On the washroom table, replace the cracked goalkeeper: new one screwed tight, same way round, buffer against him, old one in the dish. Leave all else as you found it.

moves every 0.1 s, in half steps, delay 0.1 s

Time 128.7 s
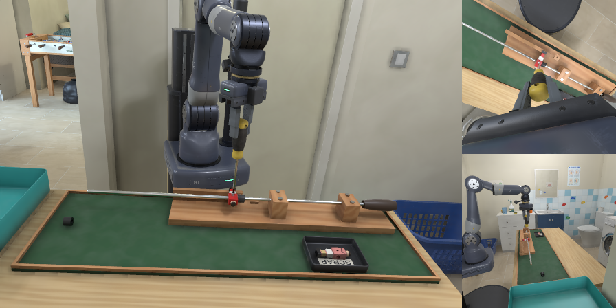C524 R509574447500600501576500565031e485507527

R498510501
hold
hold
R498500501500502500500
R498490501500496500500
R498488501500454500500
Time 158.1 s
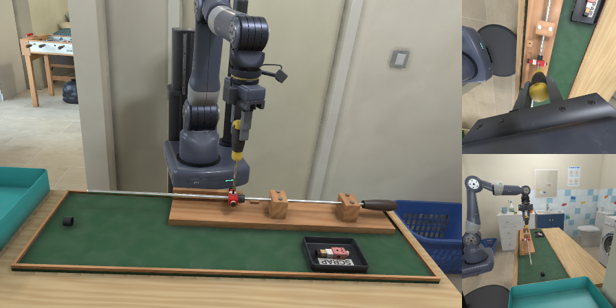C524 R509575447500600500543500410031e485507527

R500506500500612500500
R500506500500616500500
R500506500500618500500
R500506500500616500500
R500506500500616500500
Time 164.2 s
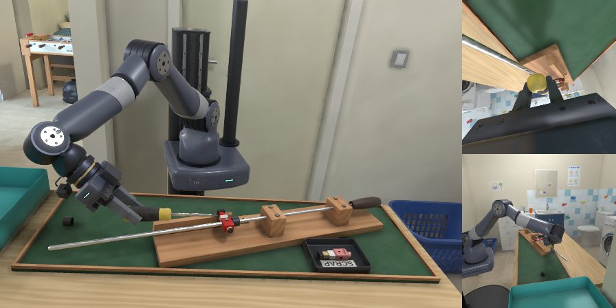C524 R453608410573568500497504600032e446541481

R381504520503512505500
R378506520505514504500
R391514518505512504500
R414526515502510503500
R446550510501506502500
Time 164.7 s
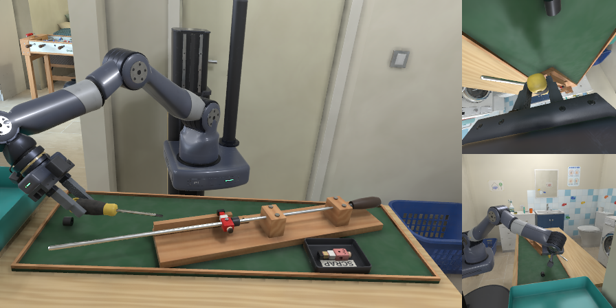C524 R424612415571571494508500600032e432550483

R475572505
R494574502501502502500
R499562503
R502544503
R501532502
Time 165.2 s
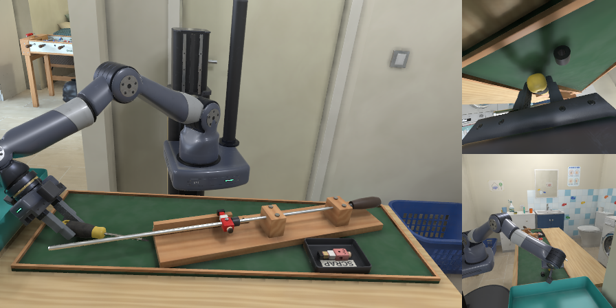C524 R420628415570571493510499600032e428557481

R501516502
hold
hold
R501498502500500500500
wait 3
R501498502500500500514
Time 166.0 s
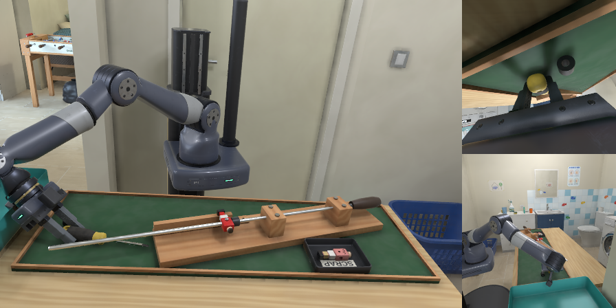C524 R420631415570571493510500600032e428559481

hold
hold
hold
R501496502
R500482500
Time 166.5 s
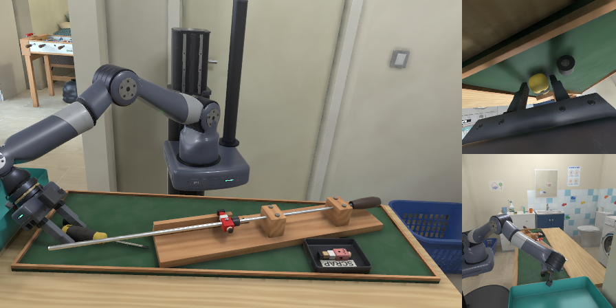C524 R420631415570571493510500600046e428558481

R503466501
R514448503499498506500
R532438507496494512500
R561444512495490521500
R588456515493488529500
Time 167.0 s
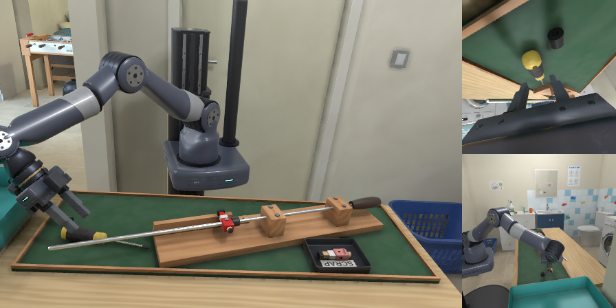C524 R427618416564577494506503600046e435545484

R602462518492486534500
R606464520491484537500
R608468521494482538500
R610474520496480537500
R610486520496480537500
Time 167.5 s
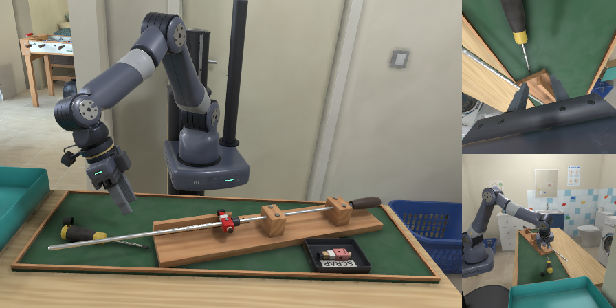C524 R456610421535594497488508599046e461522495

R608496521496480537500
R608498521499480537500
R597500519501482533500
R579508514501486526500
R558516511501490519500
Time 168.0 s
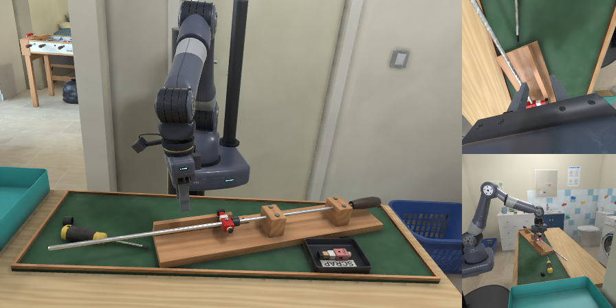C524 R481610425507600499471503596046e477516501

R532524507501494512500
R509524503
R501516502
hold
hold
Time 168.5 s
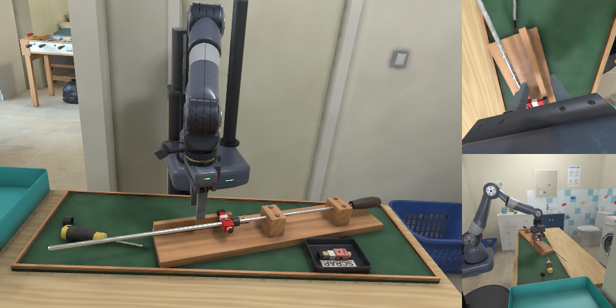C524 R488615426499600500468500595046e483517500

hold
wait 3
R497512499500500500482
R497526499
R497534499
R497536499
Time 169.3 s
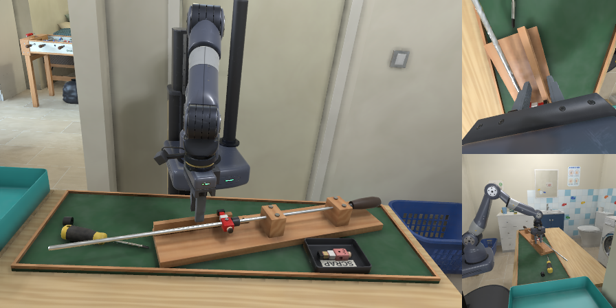C524 R487620425499600500468500595028e483518498

R498532501
R498522501
R499510503
hold
hold
